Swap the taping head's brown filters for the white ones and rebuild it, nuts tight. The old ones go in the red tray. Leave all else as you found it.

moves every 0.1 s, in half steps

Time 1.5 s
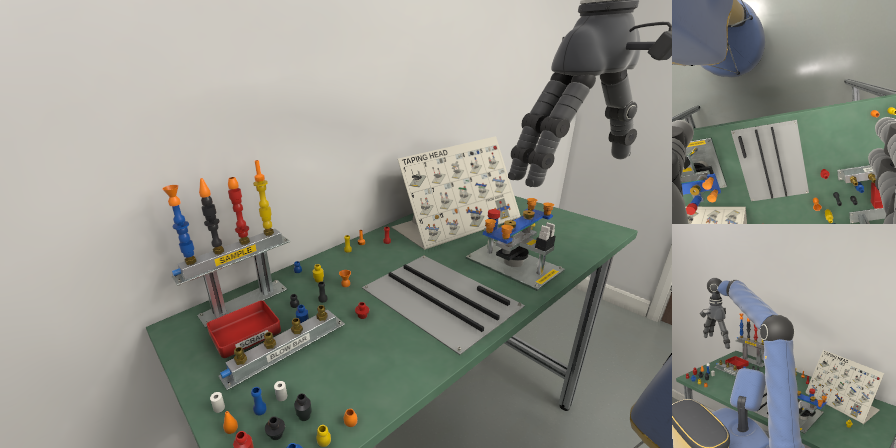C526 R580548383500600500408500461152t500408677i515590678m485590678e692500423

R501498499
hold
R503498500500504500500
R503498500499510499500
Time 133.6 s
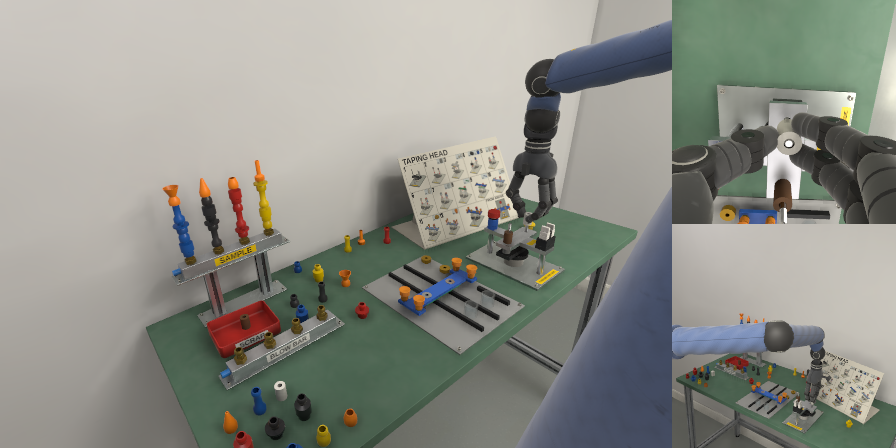C526 R624625502500600500559500419009t500485677i515516678m485516679e690504421

R500506497
R500506497
R500508497
R498508496
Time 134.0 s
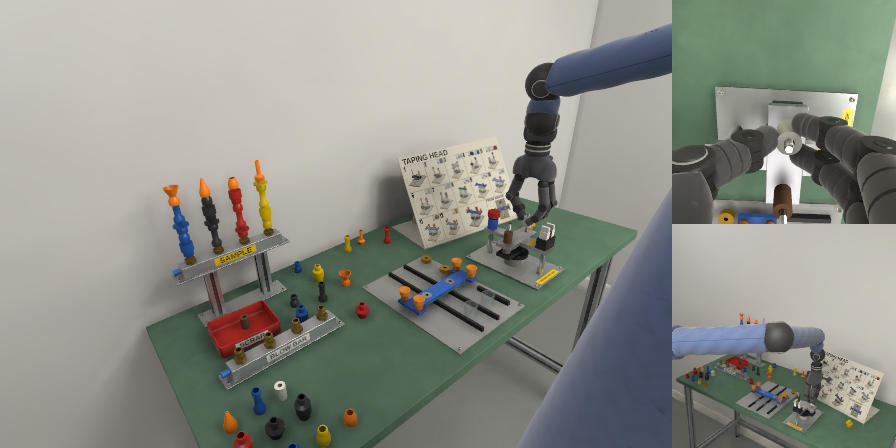C526 R624628502500600500559500419009t500485677i515516678m485516679e690505422

R498506496
R499506499
R499506499
R498506496
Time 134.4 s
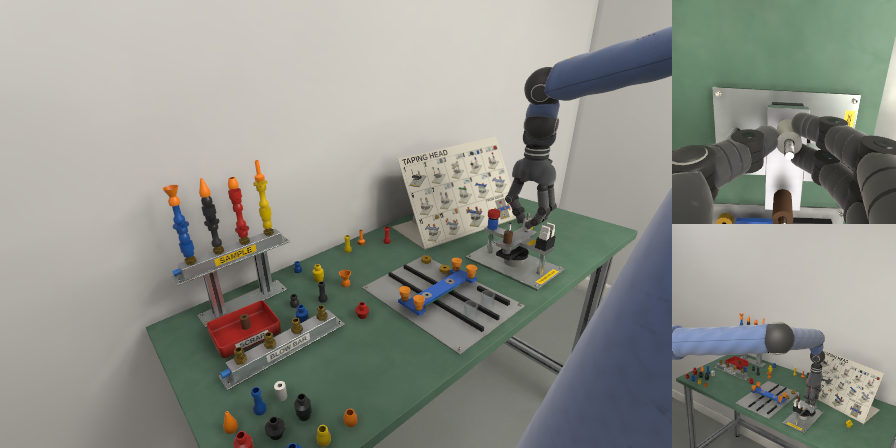C526 R624630502500600500559500419009t500485677i515516678m485516679e689506422

R498506496
R500504497
hold
hold
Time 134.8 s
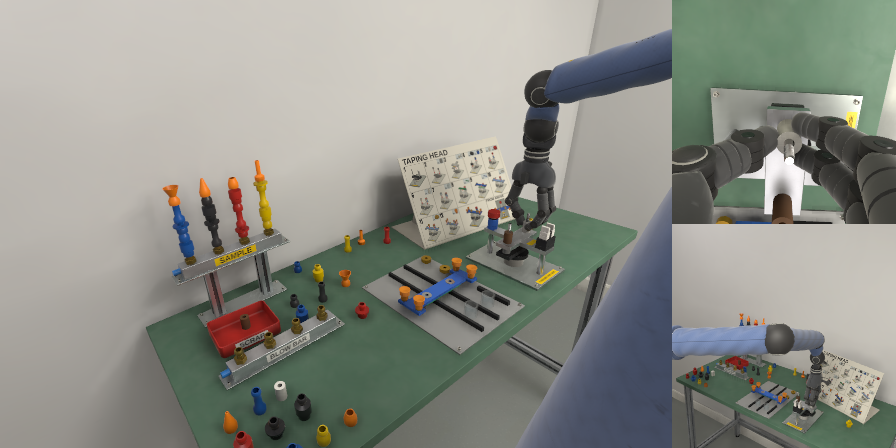C526 R624631502500600500559500419009t500485677i515516678m485516679e689506422

hold
Rt500503499i500498499m500496499
Rt500499500i500499500m500499500
Rt500498500i500502500m500502500
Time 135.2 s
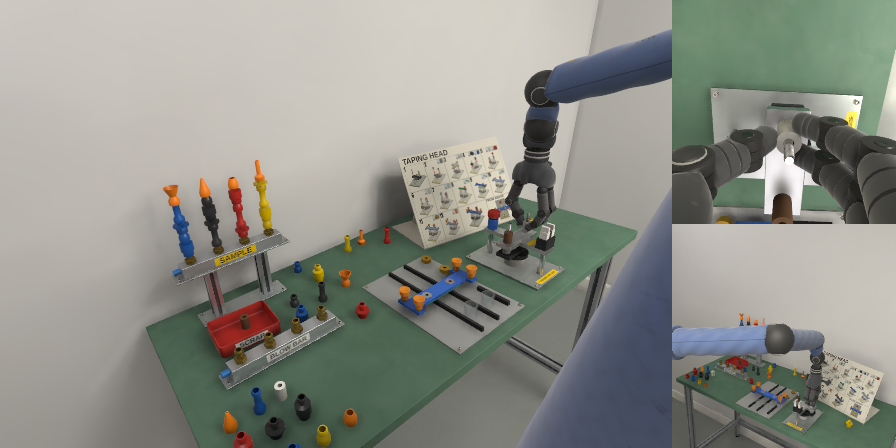C526 R624631502500600500559500419010t500483678i515516678m485516679e689506422

Rt500497500i500503500m500503500
Rt500497500i500505500m500504500
Rt500492500i500508500m500508500
Rt500493499i500506500m500506499
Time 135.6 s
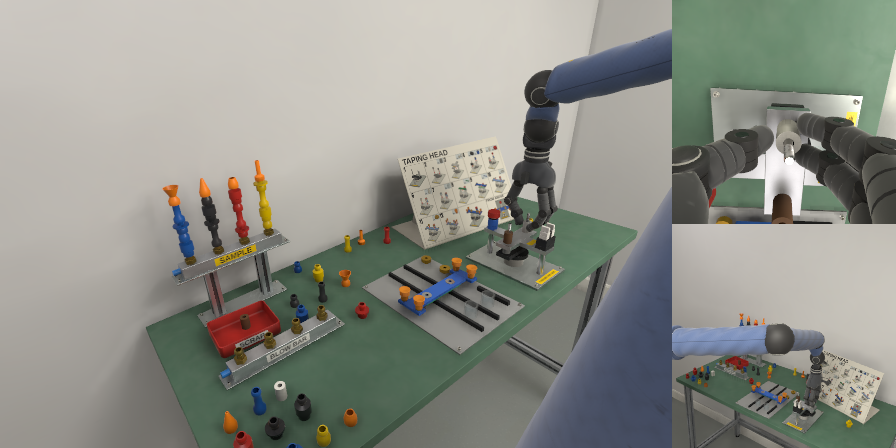C526 R624631502500600500559500419021t500478678i515522678m485522679e689506422

Rt500495499i500503500m500504499
Rm500501499
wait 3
R497486497
R497468497
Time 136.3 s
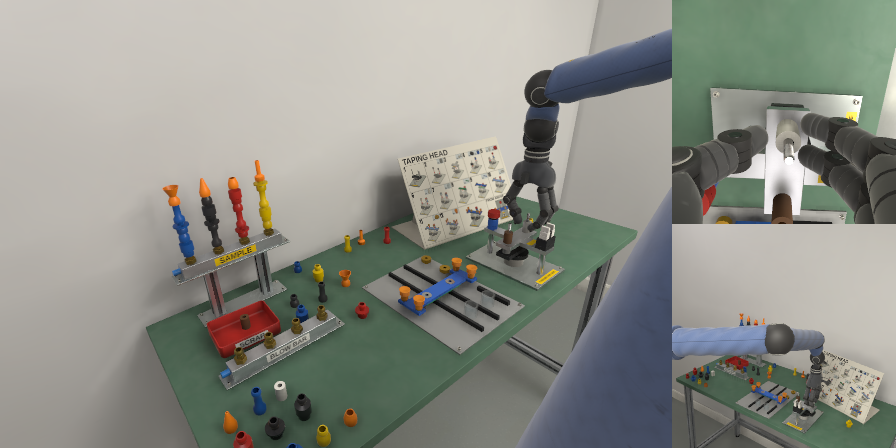C526 R624631502500600500559500419027t500475677i515524678m485524678e689506422

R497448494
R495436493
R482436484e496474496
R465444473
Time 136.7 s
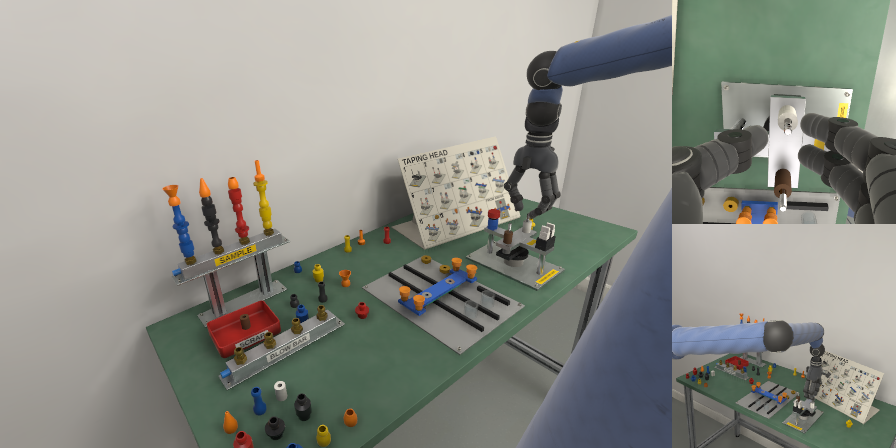C526 R622619500500600500559500419027t500475677i515524678m485524678e691502420

R449464458
R434486448
R437512448
R449534458e480510517
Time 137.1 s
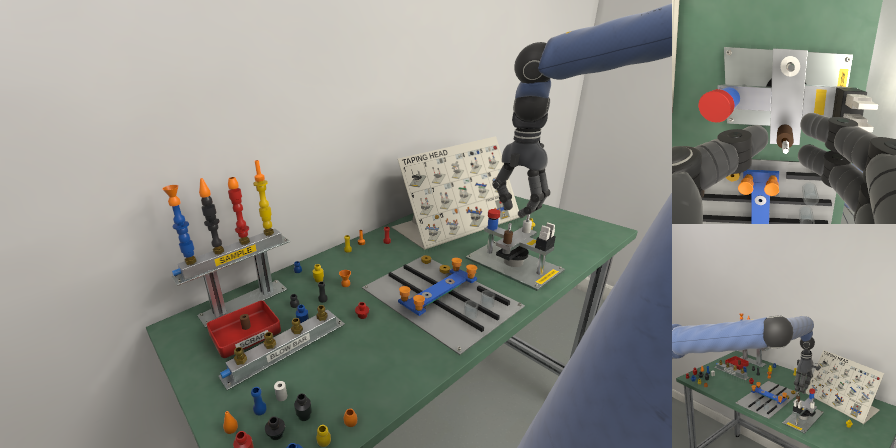C526 R610616491501600500559500419027t500475677i515524678m485524678e688500421

R468550473
R485554487
R498552493
R500540497
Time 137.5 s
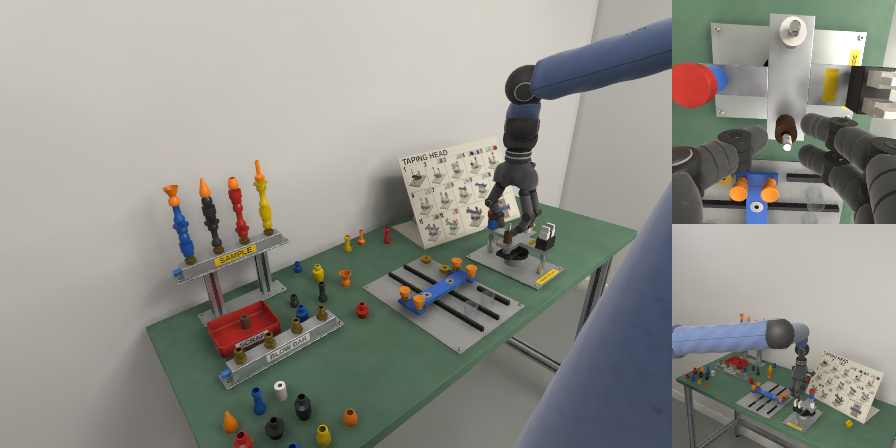C526 R606628488501600500559499419027t500475677i515524678m485524678e686504424

R498526496
hold
hold
R500496497
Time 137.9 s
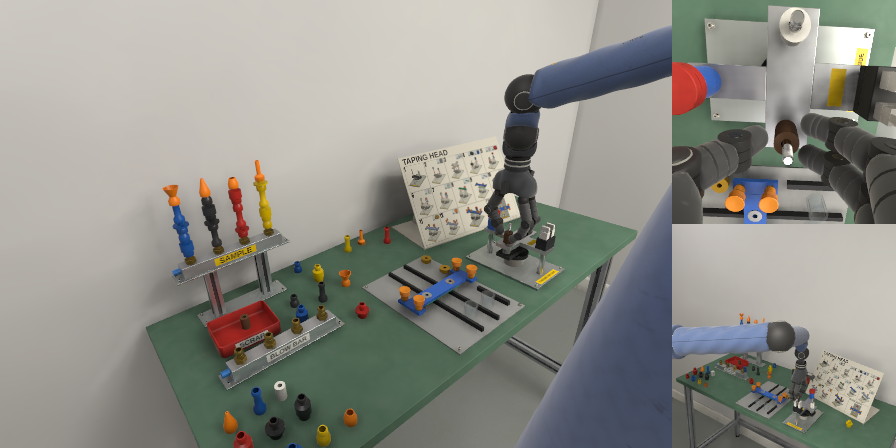C526 R606632488500600500559500419027t500475677i515524678m485524678e685506425

hold
hold
Rt500504500i500495500m500495500
Rt500505500
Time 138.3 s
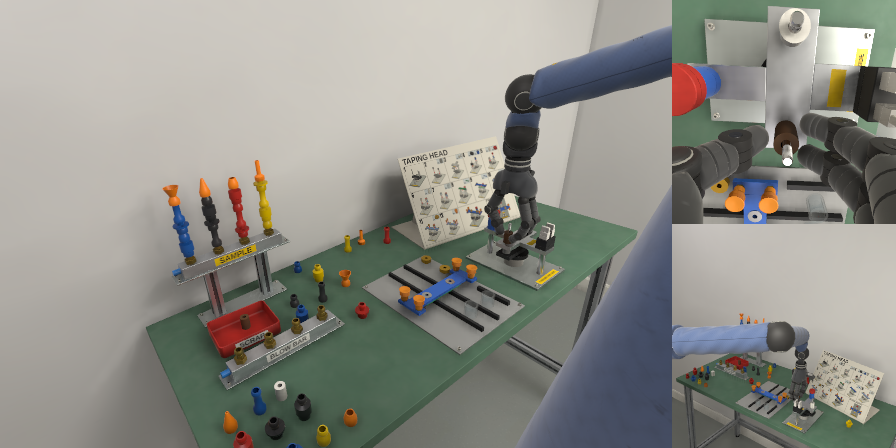C526 R606632488500600500559500419023t500476677i515522678m485522678e686506424

Rt500505500i500495500m500495500
Rt500505500i500494500m500495500
Rt500505500i500495500m500495500
Rt500505500i500494500m500495500
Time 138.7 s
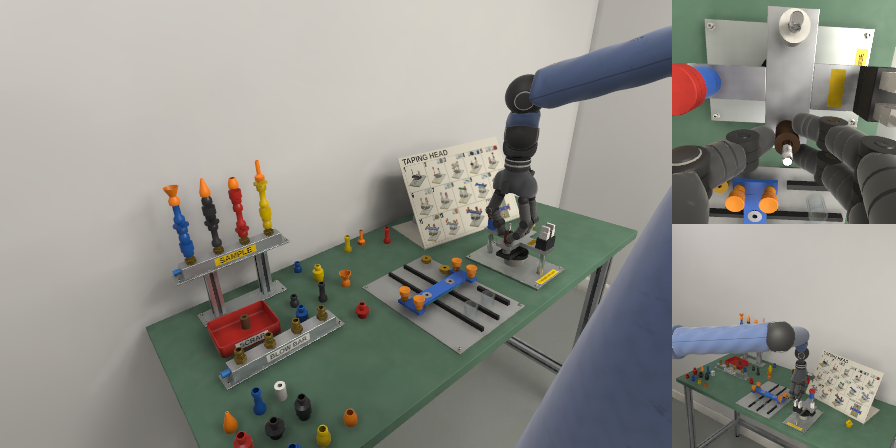C526 R606632488500600500559500419013t500481677i515516678m485518679e686506424

Rt500499500i500494500m500499500
Rt500502499i500499499m500498499
Rt500505498i500498498m500495498
Rt500509497i500497498m500494498
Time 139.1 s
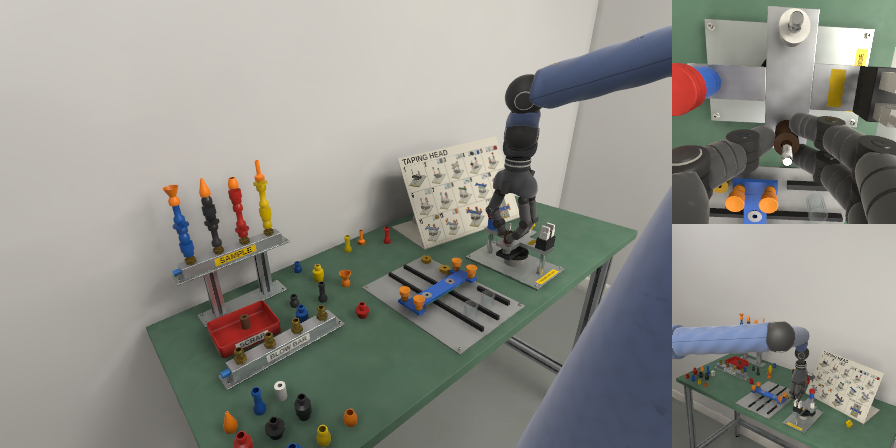C526 R606632488500600500559500419011t500482677i515514678m485517678e686506424

R500492497t500507497
R498474496
R498456496t500506498m500494498
R498444496e504480493
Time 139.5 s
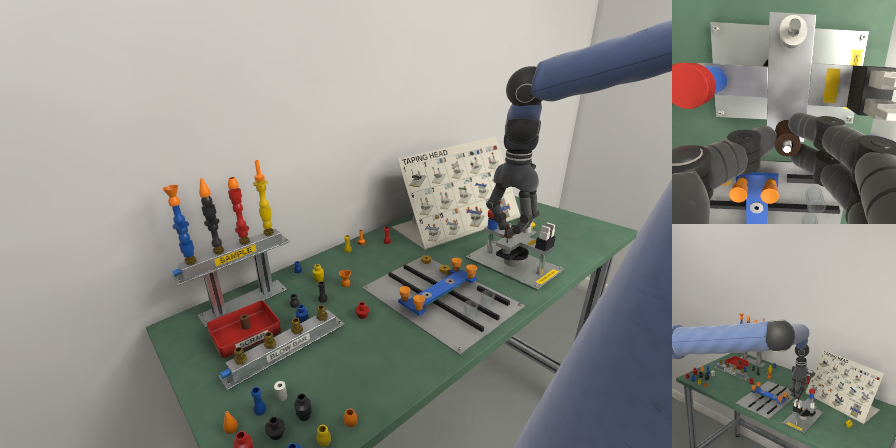C526 R606626488500600500559500419010t500482676i515513678m485517679e687504424

R500442497e501474493
R499440499t500507498
R494440497500502500500m500493498
R481448491500508500500
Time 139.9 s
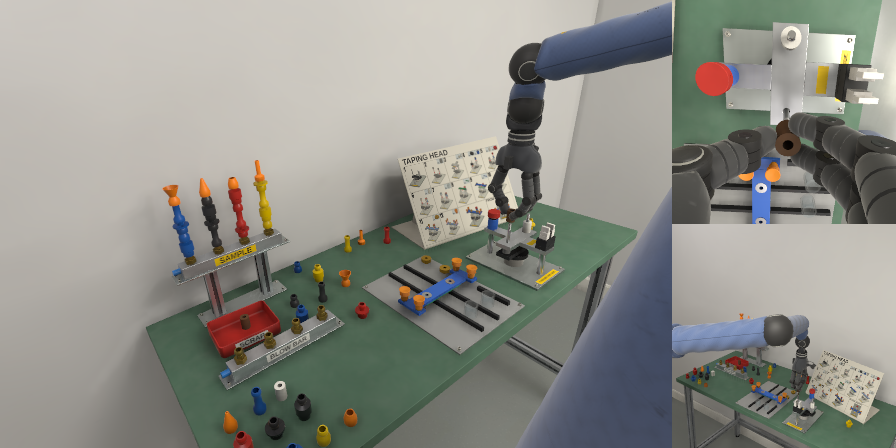C526 R605614488500600500558501418010t500483677i515513678m485517679e688499421

R464458486499514499500t500507497m500492497
R437476477499520499500i500496499
R412492472500524500500e447492528
R401506464500528500500t500507497e438496533
